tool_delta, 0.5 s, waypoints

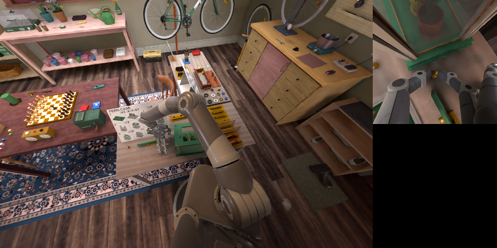R -135 917 412, 45 88 -15, -30 -1 -95, 14, tips 0 -20 176, 30 121 160, 0 17 178, -30 120 161. Base. Head 16 58. Camera 946, 0 85 52, 100 0 0

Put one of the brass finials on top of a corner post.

R504500494500500500486t500512496i500485510m500483494r500489509 B500500500 E499500
